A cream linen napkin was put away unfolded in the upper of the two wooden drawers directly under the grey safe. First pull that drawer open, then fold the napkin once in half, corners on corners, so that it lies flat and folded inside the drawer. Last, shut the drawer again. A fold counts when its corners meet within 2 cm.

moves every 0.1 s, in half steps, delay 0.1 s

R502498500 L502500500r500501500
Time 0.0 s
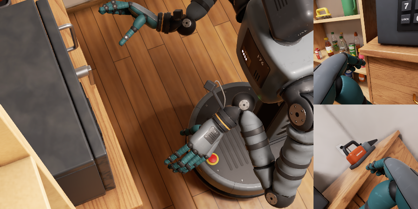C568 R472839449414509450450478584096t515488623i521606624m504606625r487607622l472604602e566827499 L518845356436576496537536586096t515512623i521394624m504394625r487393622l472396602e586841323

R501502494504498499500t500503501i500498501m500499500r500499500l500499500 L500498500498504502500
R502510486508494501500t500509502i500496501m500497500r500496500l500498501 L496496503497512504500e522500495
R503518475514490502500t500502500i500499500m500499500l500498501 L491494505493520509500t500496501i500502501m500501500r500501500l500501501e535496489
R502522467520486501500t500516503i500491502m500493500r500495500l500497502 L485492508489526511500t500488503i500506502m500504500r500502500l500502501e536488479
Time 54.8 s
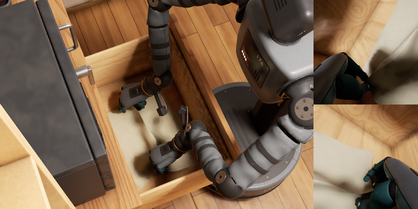C568 R484920413498600500401498484023t514520624i515573626m506544574r490540566l478539559e508824463 L509911360505597475598500517000t514457624i516444627m506455563r490457556l478458551e551824326

R500502500i500498500
Rt501505500i501495499m500500499r500500499l501500499
Rt501510499i501490498m500500497r500500497l501500497
Rt501512498i501489498 Li510547469
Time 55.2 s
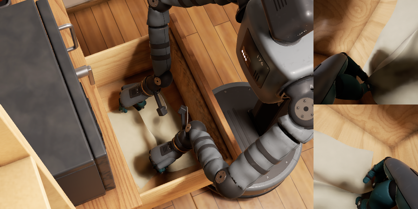C568 R484920413498600500401498484018t515523624i516567625m506544573r490540565l479539559e508824463 L509911360505597475598500517000t514457624i516444627m506455563r490457556l478458551e551824326

Rt501510498i501492498m500500497r500500497l501500497
Rt500508499i500494499m500500497r500500497l500500498
Rt500505499i500496499m500500497l500500498
Rt500504499i500497499m500500497r500500497l500500498
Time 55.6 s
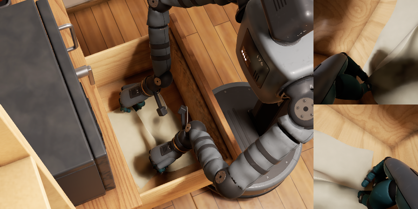C568 R484920413498600500401498484001t516535622i517557623m507544569r490540561l479539555e508824463 L509911360505597475598500517000t514457624i516444627m506455563r490457556l478458551e551824326

Rt500504499i500496499m500500497l500501498
Ri500497500m500500497r500501497l500501498
Rt500503500m500500497l500501498
Rt500502500i500499500
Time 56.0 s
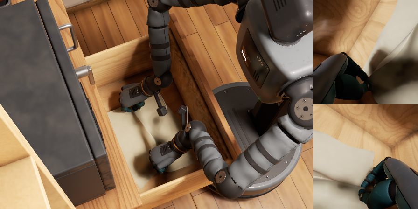C568 R483920413498600500401498484000t516538622i517554623m507544565r490541558l479540553e508824463 L509911360505597475598500517000t514457624i516444627m506455563r490457556l478458551e551824326

Rt500500501i500500501m500501498r499501499l500501499
Rt500498501i500502501m500501500
Rt500497501i500504501m500500502r500501501l500500501
R500496500t500495501i499505501m500499505r500500502l500499503
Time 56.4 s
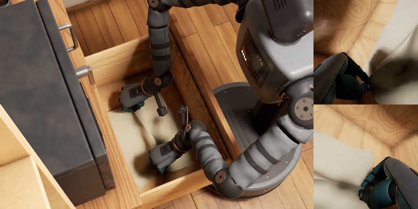C568 R483920413498600500401498484000t516537623i517555624m507545564r490542557l478541551e508824463 L509911360505597475598500517000t514457624i516444627m506455563r490457556l478458551e551824326

R500494500500500498500t499489501i498512501m499499508r500499506l500499505
R498494498t500494501i499506501m500500504l500499504
R496498499500500498500t500492501i499508501m500500502
R496500499t500493500i500507500m500500502r500500502l500500502
